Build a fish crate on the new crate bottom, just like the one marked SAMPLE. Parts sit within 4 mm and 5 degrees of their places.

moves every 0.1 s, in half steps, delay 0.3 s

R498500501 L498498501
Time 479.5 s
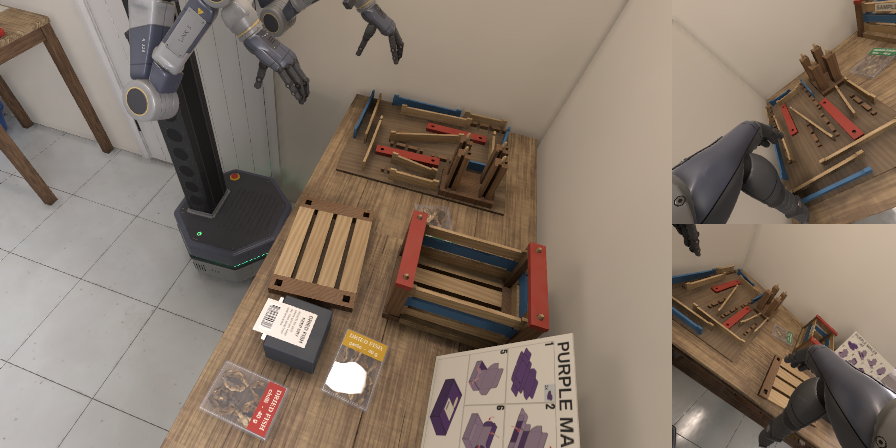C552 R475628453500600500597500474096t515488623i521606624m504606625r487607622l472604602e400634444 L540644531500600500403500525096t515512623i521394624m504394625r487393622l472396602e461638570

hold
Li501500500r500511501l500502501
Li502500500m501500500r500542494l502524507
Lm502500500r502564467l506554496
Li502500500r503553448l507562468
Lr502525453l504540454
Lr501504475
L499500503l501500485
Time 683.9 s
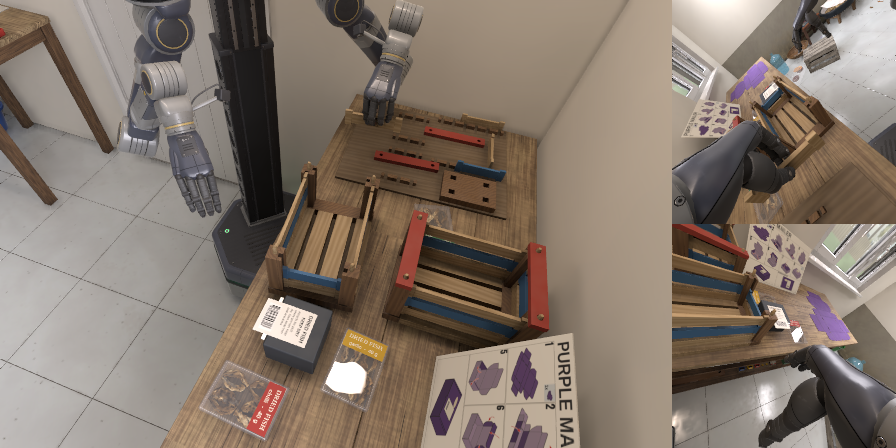C552 R438657397500600500544500410096t515488623i521606624m504606625r487607622l472604602e382664446 L526644453501600499541501591003t516463625i521444626m505446625r487450622l472450609e561646526

L453520398e503490402
L469542433e486514454
L484558466e477536503
L495558487e474540528
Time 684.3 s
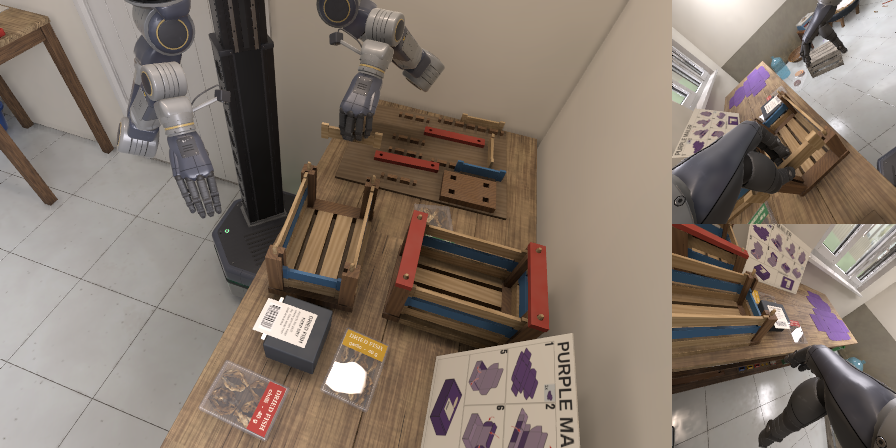C552 R438658396500600500544500410096t515488623i521606624m504606625r487607622l472604602e382664446 L514644430499600499540501592003t516463625i521444626m505446625r487450622l472450609e570638499

L499550498e477534533
L500530500e487520520
hold
hold
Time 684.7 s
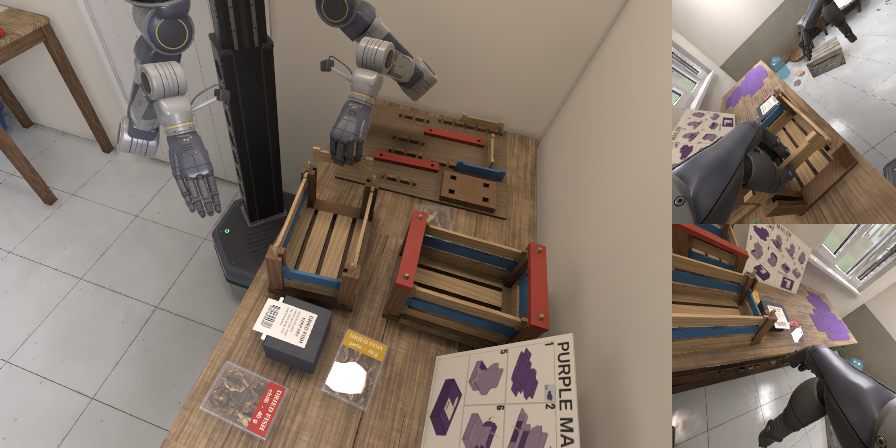C552 R438657396500600500544500410096t515488623i521606624m504606625r487607622l472604602e382664447 L512656425499600498540502592003t516463625i521444626m505446625r487450622l472450609e565645502

hold
hold
L501506502
L500514500501502502500
L500514500
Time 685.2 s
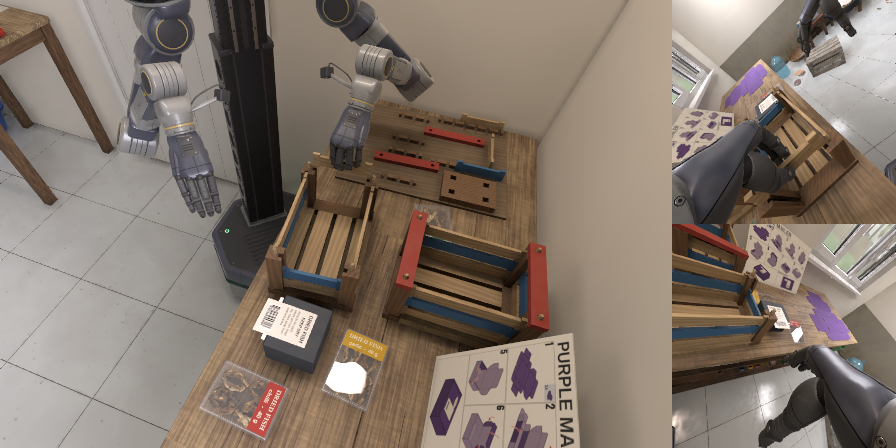C552 R438658396500600500544500410096t515488623i521606624m504606625r487607622l472604602e382664446 L512657425499600498540502592003t516463625i521444626m505446625r487450622l472450609e564646503

L500510500
L499508503
L499510503
L499510503
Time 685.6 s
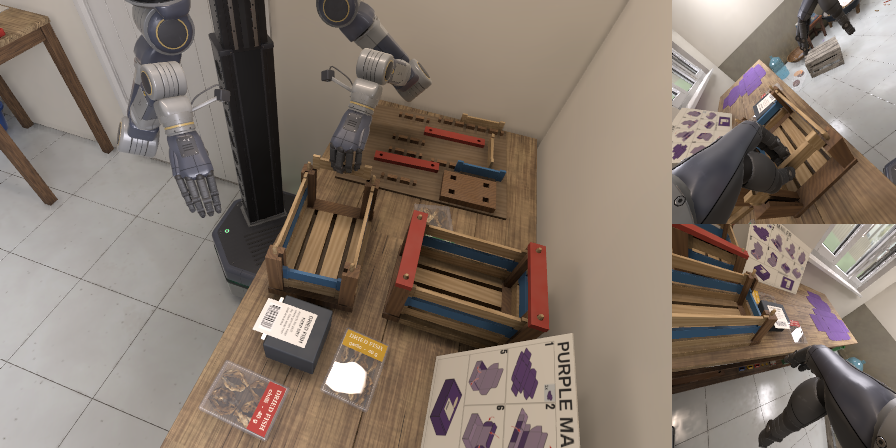C552 R438658396500600500544500410096t515488623i521606624m504606625r487607622l472604602e382664446 L512660425498600498541502591003t516463625i521444626m505446625r487450622l472450609e563647505

L498508501
L498504501
hold
L501500502
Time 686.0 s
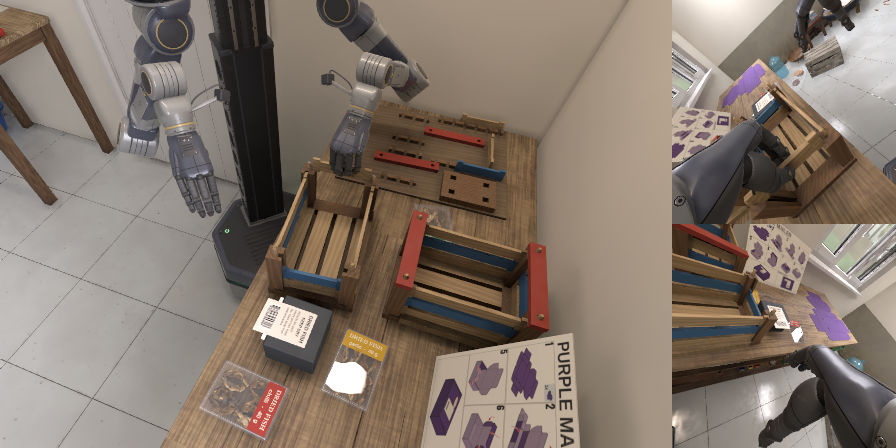C552 R438658396500600500544500410096t515488623i521606624m504606625r487607622l472604602e382664446 L512662425498600498541502591003t516463625i521444626m505446625r487450622l472450609e562649506

hold
hold
hold
L499526503
L499554503t499481493r501504498
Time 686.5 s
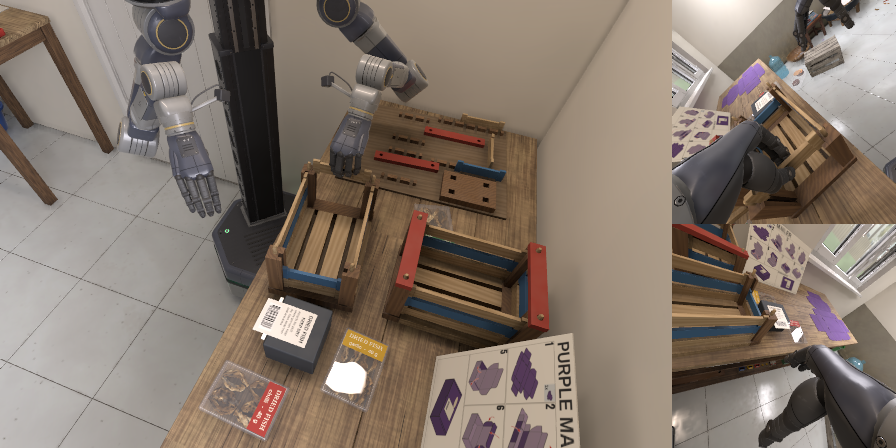C552 R438658396500600500544500410096t515488623i521606624m504606625r487607622l472604602e382664446 L512663425498600498541502591003t516463625i521444626m505446625r487450622l472450609e562649506

L499572503e472526542
L501580502e472522542
L501582502
L501578502
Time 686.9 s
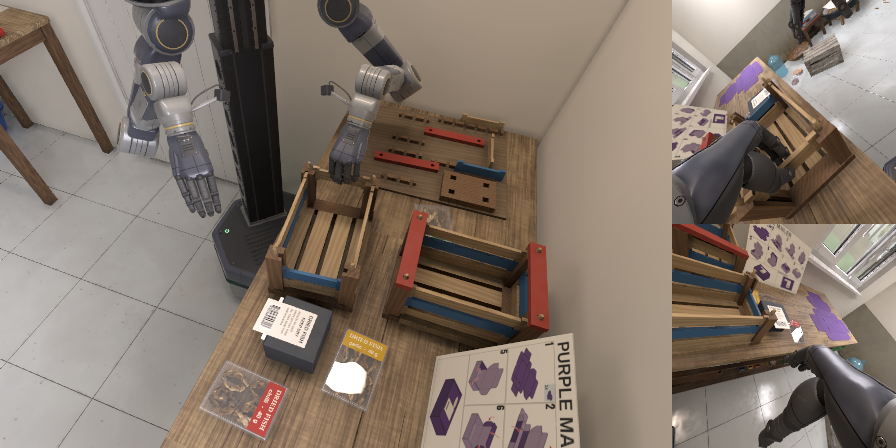C552 R438658396500600500544500410096t515488623i521606624m504606625r487607622l472604602e382664446 L512673425498600498541502591003t516463625i521444626m505446625r487450622l472450609e557653512

L499564503
L499546503
L501522502
hold
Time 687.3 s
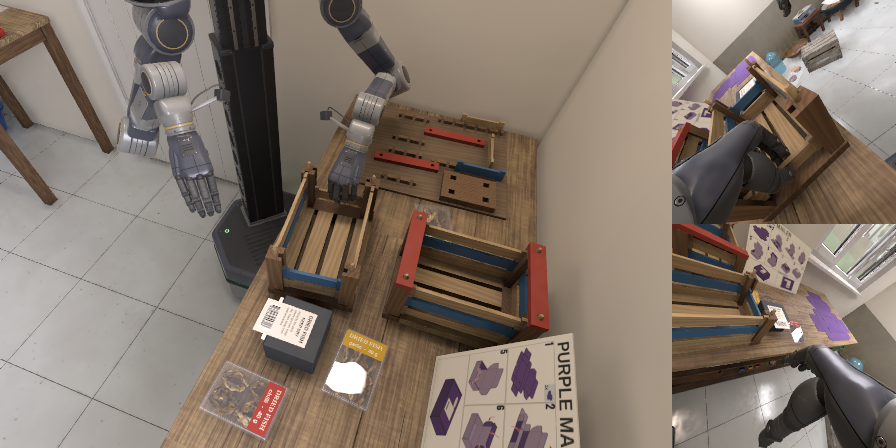C552 R438658396500600500544500410096t515488623i521606624m504606625r487607622l472604602e382664446 L512690425498600498541502591003t516463625i521444626m505446625r487450621l472450609e552657519

hold
Lt500490497i500507498m500502499r500502499
Lt500501500i500501500m500501500r500501500
Lt500502500i500498500m500498500r500498500l500498500
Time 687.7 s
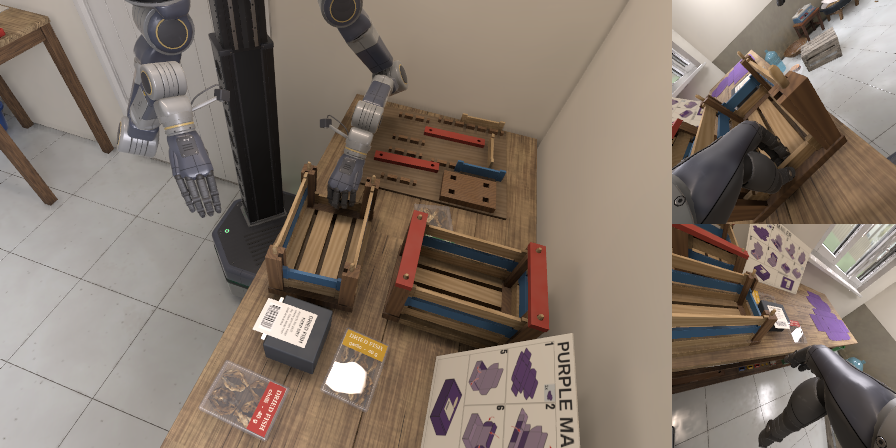C552 R438658396500600500544500410096t515488623i521606624m504606625r487607622l472604602e382664446 L512693425498600498541503591003t516463625i521444626m505446625r487450621l472450609e551657520

Lt500502500i499497500m500497500r500497500l500497500
Lt500503500i500496500m500495500r500496500l500495500
L499500503t499505499i500494499m500494500r500490500l500492500
Lt499503499i500496499r500492500l500490500
Li500498499r500492500l500493500
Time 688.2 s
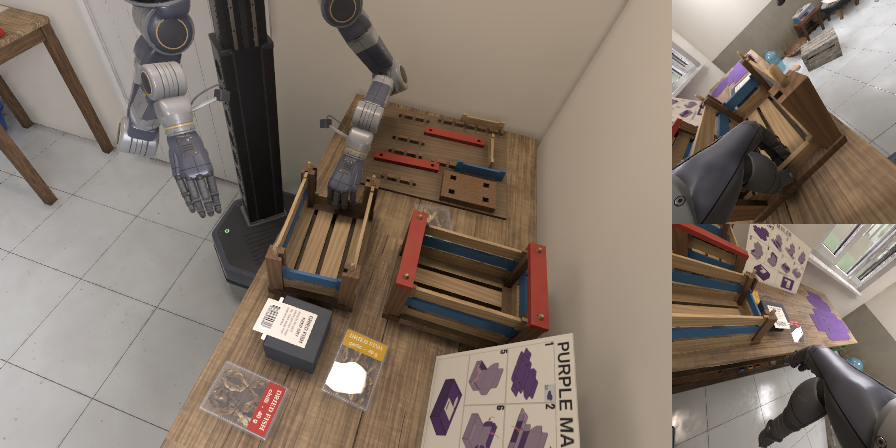C552 R438658396500600500544500410096t515488623i521606624m504606625r487607622l472604602e382664446 L512693425498600498541502591008t516466625i521442626m505444625r487448621l472447609e551657520

Lt500499500m499499501l500495500
Lt500499500
hold
hold
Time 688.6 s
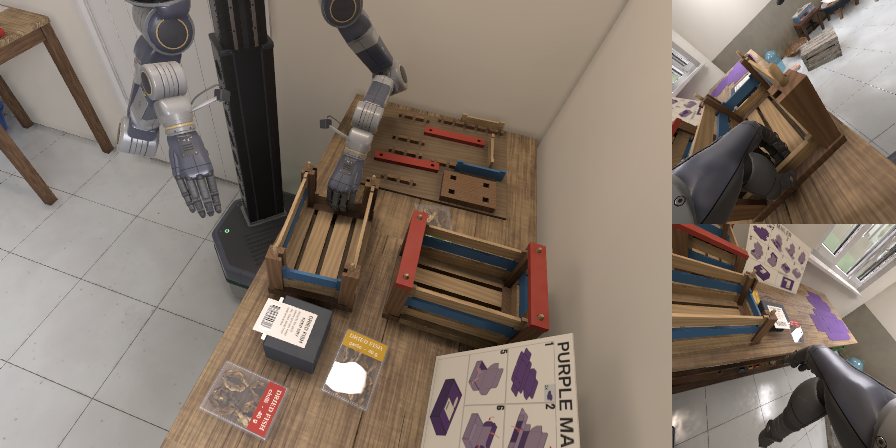C552 R438658396500600500544500410096t515488623i521606624m504606625r487607622l472604602e382664446 L512693425498600498541502591016t515469624i521438625m505439625r487439621l472438609e551657521

L498472501
L500442500m500499500
L501424502
L499418503
